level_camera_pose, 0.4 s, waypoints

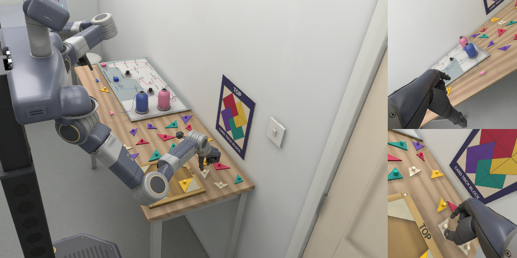R 130 1044 1196, 0 100 0, 59 0 81, 18, tips 15 24 125, 15 70 126, 6 44 74, -10 40 66, -22 39 59. L -504 873 1665, 0 100 0, -89 0 -45, 72, tips 15 12 123, 15 -106 124, 6 -44 74, -10 -40 66, -22 -39 60. Base. Camera 1094, 4 58 81, 100 -8 0
R532761549500600500559500581018t500500500i500500500m500500500r500500500l500500500 L374718666500600500411500455072t500500500i500500500m500500500r500500500l500500500 B500500500

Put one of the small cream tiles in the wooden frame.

R532768548500600500560500580003t500510499i501488499m500500501r500500501
